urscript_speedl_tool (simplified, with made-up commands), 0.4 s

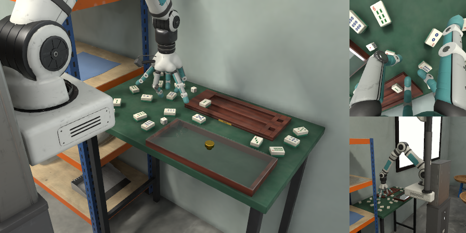R -23 542 1068, 1 100 2, 62 -2 78, 50, tips 0 -33 146, 109 -35 133, 19 27 147, -20 27 146, -112 -37 129. Base. Camera 612, 0 52 85, 100 -1 0

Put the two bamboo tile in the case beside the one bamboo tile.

speedl(in_tool([0.225, -0.150, 0.008, 0.02, 0.00, -0.50]), a=5)
rq_move(173)
set_thumb([0.000, 0.000, 0.000])
set_index([0.000, 0.000, 0.000])
set_middle([0.000, 0.000, 0.000])
set_ring([0.000, 0.000, 0.000])
set_little([0.000, 0.000, 0.000])
set_base([0.000, 0.000, 0.000])
